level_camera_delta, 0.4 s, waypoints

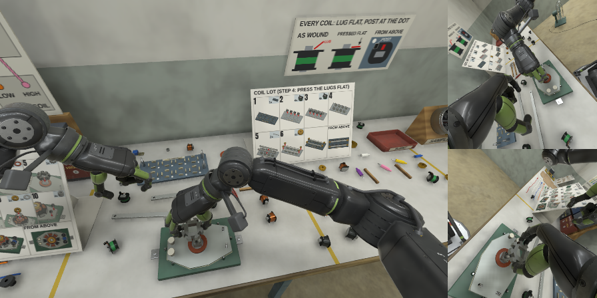R -79 482 246, -2 100 4, -98 -1 -20, 49, tips 15 15 124, 23 78 125, 6 78 126, -10 42 56, -22 42 51. L -219 378 276, 0 100 -1, -96 0 -27, 37, tips 15 -11 114, 15 -83 115, 6 -43 74, -10 -40 66, -21 -39 60. Base. Head 6 41. Camera 1383, 0 66 75, 100 0 0

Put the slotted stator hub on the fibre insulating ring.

R502505501500500501485t501515498i499492499m500493499r500499501l500500500 L501500500500500500501t500500500i500500500m500500500l500500500 B500500500 E501500
